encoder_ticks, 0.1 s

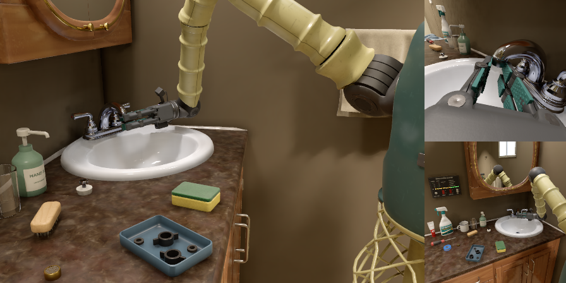R joints 138 36 -61 113 -61 96 39, 506 -790 82, 99 -1 -10, -3 -97 -23, 24. Torso joints 507. Camera 1003 316 397, -57 -76 -31, -80 60 1
3616,2458,1353,3331,1352,3142,2489,24,507

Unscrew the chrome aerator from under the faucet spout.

3626,2425,1361,3383,1444,3083,2472,0,507
